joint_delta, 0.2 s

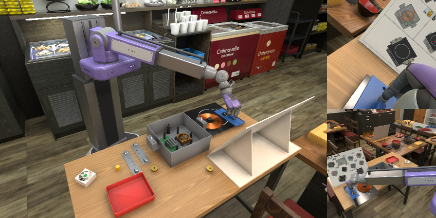R joints -27 78 244 -30 -52 55, 796 304 32, 0 0 -100, 97 -26 0, 12, tips 15 24 122, 15 69 123, 7 33 70, -8 29 64, -17 31 56. Torso joints 706. Base. Camera 1161 -621 668, -59 60 -54, 71 70 0

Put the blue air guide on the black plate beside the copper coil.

R500500499500500500498t500499500i500501500m500500500r500500498l501500501 B500500500
